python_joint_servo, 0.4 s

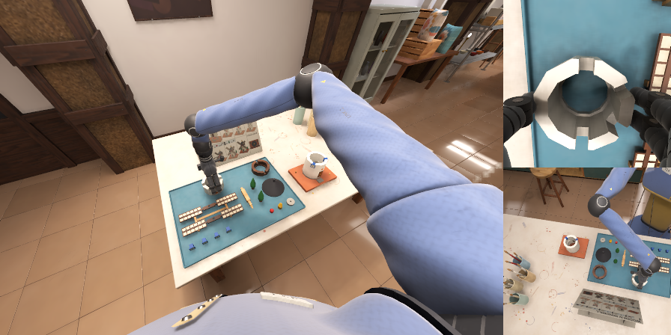R joints 92 1 -113 89 -67 3 -26, 705 179 62, 0 0 -100, -92 -40 0, 104, tips 0 -67 177, 15 59 178, -15 59 178. Torso joints 729. Base. Head -3 47. Camera 138 -6 784, 68 -3 -74, -5 -100 0
arm.servo_j([1.613, 0.020, -1.965, 1.545, -1.178, 0.051, -0.458])
arm.gripper.move(0.104)
arm.move_thumb(0.000, -0.067, 0.177)
arm.move_index(0.015, 0.059, 0.178)
arm.move_middle(-0.015, 0.059, 0.178)
torso.move(0.729)
base.move(0.000, 0.000, 0.000)
head.move(-0.048, 0.821)

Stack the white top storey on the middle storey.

arm.servo_j([1.686, 0.097, -1.919, 1.635, -1.225, 0.091, -0.452])
arm.gripper.move(0.090)
arm.move_thumb(0.000, -0.043, 0.177)
arm.move_index(0.015, 0.041, 0.177)
arm.move_middle(-0.015, 0.041, 0.177)
head.move(-0.045, 0.821)
